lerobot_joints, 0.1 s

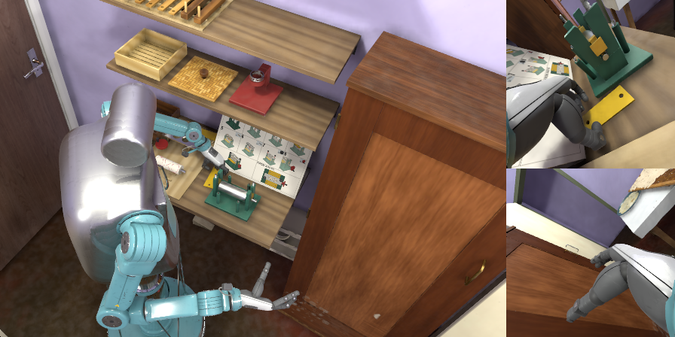R joints -26 3 24 132 40 -24 85, 396 -348 312, 87 48 14, 50 -81 -31, 96, tips 15 -12 123, 21 106 124, 4 106 125. L joints 1 50 -25 92 67 -38 -32, 376 326 21, 0 -1 -100, -79 62 0, 32, tips 16 -15 108, 16 -79 109, 6 -44 74. Torso joints 486. Base. Camera 44 -839 1534, 26 58 -77, 95 -31 8
{"right_j1.pos": -26.3, "right_j2.pos": 3.4, "right_j3.pos": 24.3, "right_j4.pos": 132.4, "right_j5.pos": 40.2, "right_j6.pos": -24.0, "right_j7.pos": 84.9, "right_grip.pos": 100, "right_thumb_x.pos": 15.0, "right_thumb_y.pos": -12.0, "right_thumb_z.pos": 123.1, "right_index_x.pos": 21.2, "right_index_y.pos": 105.6, "right_index_z.pos": 124.3, "right_middle_x.pos": 4.0, "right_middle_y.pos": 106.3, "right_middle_z.pos": 125.3, "left_j1.pos": 0.6, "left_j2.pos": 49.9, "left_j3.pos": -24.9, "left_j4.pos": 91.6, "left_j5.pos": 66.7, "left_j6.pos": -37.9, "left_j7.pos": -32.4, "left_grip.pos": 33, "left_thumb_x.pos": 15.5, "left_thumb_y.pos": -14.7, "left_thumb_z.pos": 107.7, "left_index_x.pos": 15.8, "left_index_y.pos": -79.0, "left_index_z.pos": 108.6, "left_middle_x.pos": 6.1, "left_middle_y.pos": -43.6, "left_middle_z.pos": 73.9, "t1.pos": 486.2, "forward.pos": 0.0, "left.pos": 0.0, "turn_left.pos": 0.0}

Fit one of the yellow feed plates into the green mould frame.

{"right_j1.pos": -26.3, "right_j2.pos": 3.5, "right_j3.pos": 24.3, "right_j4.pos": 132.4, "right_j5.pos": 40.2, "right_j6.pos": -24.0, "right_j7.pos": 84.9, "right_grip.pos": 100, "right_thumb_x.pos": 15.0, "right_thumb_y.pos": -12.0, "right_thumb_z.pos": 123.1, "right_index_x.pos": 21.2, "right_index_y.pos": 105.6, "right_index_z.pos": 124.3, "right_middle_x.pos": 4.0, "right_middle_y.pos": 106.3, "right_middle_z.pos": 125.3, "left_j1.pos": 1.9, "left_j2.pos": 47.6, "left_j3.pos": -26.4, "left_j4.pos": 87.2, "left_j5.pos": 67.5, "left_j6.pos": -36.8, "left_j7.pos": -35.7, "left_grip.pos": 33, "left_thumb_x.pos": 15.7, "left_thumb_y.pos": -14.3, "left_thumb_z.pos": 107.7, "left_index_x.pos": 15.8, "left_index_y.pos": -78.7, "left_index_z.pos": 108.1, "left_middle_x.pos": 6.1, "left_middle_y.pos": -43.6, "left_middle_z.pos": 74.0, "t1.pos": 486.3, "forward.pos": 0.0, "left.pos": 0.0, "turn_left.pos": 0.0}
